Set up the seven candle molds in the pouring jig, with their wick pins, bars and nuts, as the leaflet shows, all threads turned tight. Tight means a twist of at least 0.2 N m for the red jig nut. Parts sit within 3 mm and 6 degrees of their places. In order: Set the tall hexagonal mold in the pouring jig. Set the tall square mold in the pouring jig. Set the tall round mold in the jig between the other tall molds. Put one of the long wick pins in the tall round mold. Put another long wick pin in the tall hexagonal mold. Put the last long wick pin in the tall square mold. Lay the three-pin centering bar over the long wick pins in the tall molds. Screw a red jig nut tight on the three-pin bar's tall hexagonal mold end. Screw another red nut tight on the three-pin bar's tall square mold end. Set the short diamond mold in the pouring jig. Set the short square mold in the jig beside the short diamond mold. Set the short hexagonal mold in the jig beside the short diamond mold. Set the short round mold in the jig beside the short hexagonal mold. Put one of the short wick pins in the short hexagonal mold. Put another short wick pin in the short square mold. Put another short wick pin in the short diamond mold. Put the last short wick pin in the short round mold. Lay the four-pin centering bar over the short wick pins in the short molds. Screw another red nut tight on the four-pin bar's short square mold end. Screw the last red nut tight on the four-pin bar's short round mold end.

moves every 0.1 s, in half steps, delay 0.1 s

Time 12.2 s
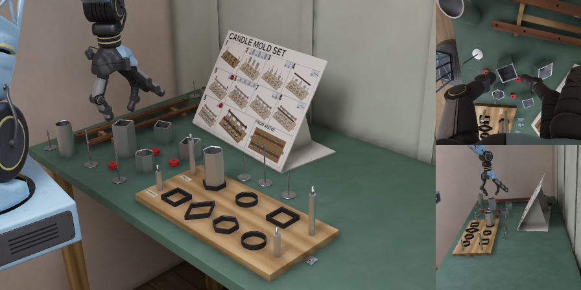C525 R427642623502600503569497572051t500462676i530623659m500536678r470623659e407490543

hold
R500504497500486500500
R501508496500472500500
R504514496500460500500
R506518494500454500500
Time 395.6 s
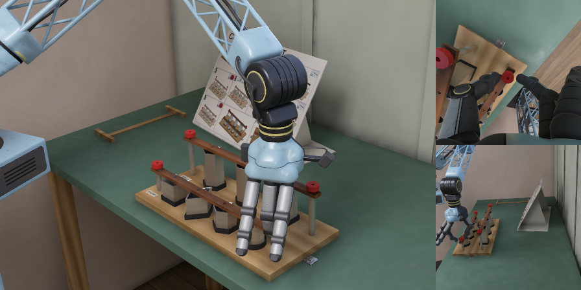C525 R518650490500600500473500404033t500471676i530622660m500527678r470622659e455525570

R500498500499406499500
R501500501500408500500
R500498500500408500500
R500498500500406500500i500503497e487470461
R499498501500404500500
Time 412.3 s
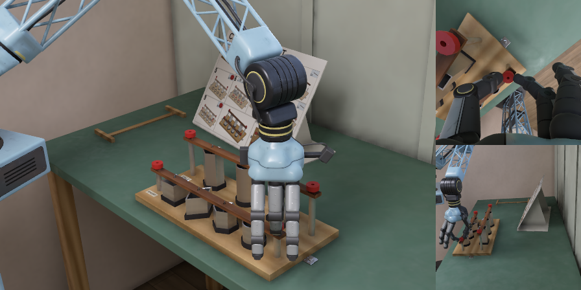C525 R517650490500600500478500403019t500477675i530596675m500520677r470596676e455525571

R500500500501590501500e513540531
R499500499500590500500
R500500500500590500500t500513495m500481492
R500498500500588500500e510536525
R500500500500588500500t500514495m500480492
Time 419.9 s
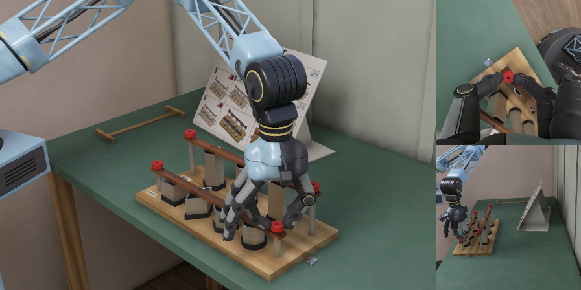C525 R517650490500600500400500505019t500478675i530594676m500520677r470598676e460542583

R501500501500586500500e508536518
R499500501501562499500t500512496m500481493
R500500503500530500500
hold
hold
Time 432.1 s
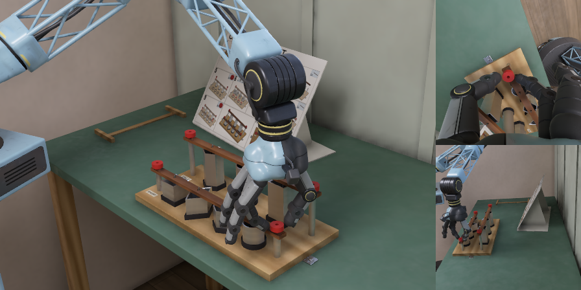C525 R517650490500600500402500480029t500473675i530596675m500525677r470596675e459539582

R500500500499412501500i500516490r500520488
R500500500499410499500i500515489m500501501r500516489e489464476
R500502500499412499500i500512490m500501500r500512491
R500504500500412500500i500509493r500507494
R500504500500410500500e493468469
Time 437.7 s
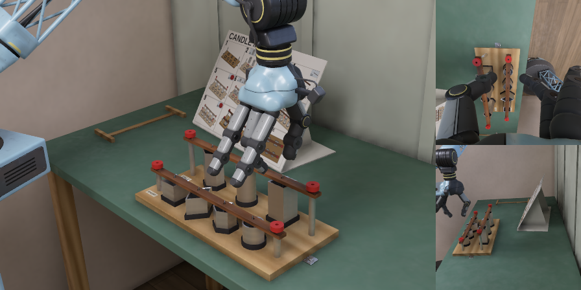C525 R517616490500600500423500436047t500464675i530621661m500534678r470621661e446520579

hold
Ri500503497
hold
Ri500503497
Ri500503497
Ri500506494
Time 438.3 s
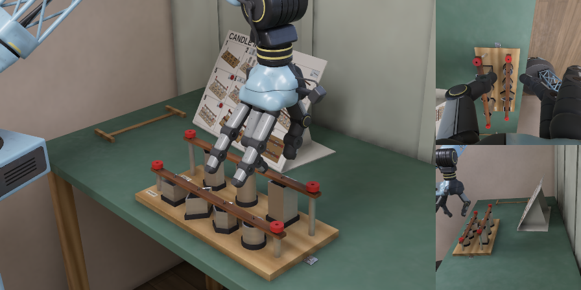C525 R517616490500600500423500436047t500464675i530618663m500534678r470624657e447520578

Ri500507494
hold
Ri500505496
Ri500503497
Ri500501499
hold
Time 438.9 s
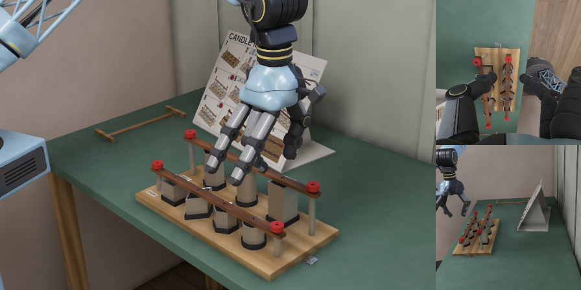C525 R517616490500600500423500436047t500464675i530624658m500534678r470624657e447520578

hold
hold
hold
hold
hold
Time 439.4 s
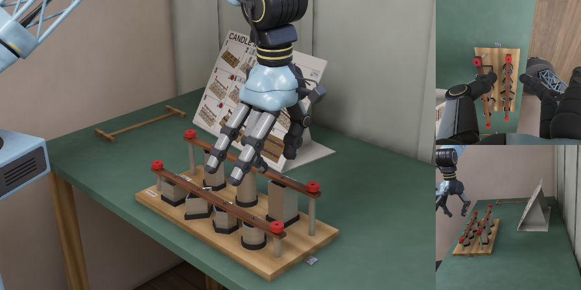C525 R517616490500600500423500436047t500464675i530625657m500534678r470624657e447520578

done
